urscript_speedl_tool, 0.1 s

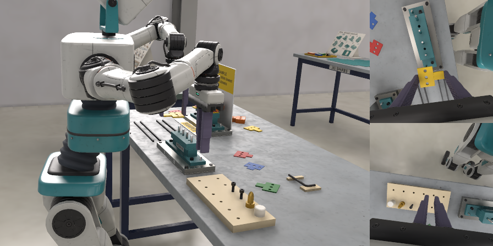R 69 394 1131, 0 100 0, -37 0 93, 17. L -25 409 1545, -1 100 1, -95 0 -30, 74. Base. Camera 546, 1 28 96, 100 -5 0

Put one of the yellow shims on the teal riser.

speedl(in_tool([0.000, 0.000, 0.000, 0.00, 0.00, 0.00]), a=5) # right
rq_move(222) # right
speedl(in_tool([0.203, 0.026, -0.006, -0.01, -0.06, -0.13]), a=5) # left
rq_move(128) # left
set_base([0.000, 0.000, 0.00])
